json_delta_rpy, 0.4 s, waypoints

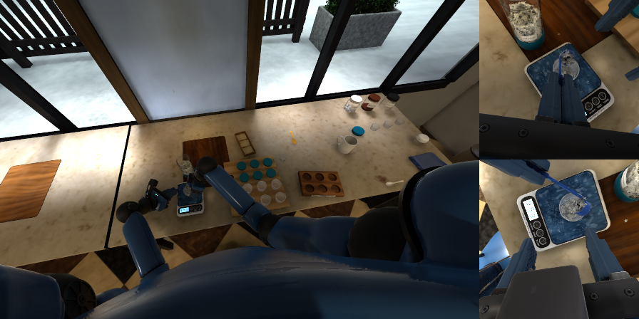R 461 139 159, 7 41 -91, 98 -18 0, 66. L 463 238 151, 55 -45 -70, -68 -73 -7, 6. Base. Head -10 57. Camera 98 -12 922, 53 -10 -84, -18 -98 0

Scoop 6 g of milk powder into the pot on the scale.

{"right": {"position": {"x": 0.1, "y": 0.0, "z": -0.1}, "rotation": {"roll": -0.1, "pitch": 0.0, "yaw": -0.1}}, "left": {"position": {"x": -1.1, "y": 1.8, "z": -3.2}, "rotation": {"roll": -1.6, "pitch": -1.7, "yaw": -0.1}, "grip": 0.00}, "head": {"pan": 0.0, "tilt": -0.1}}
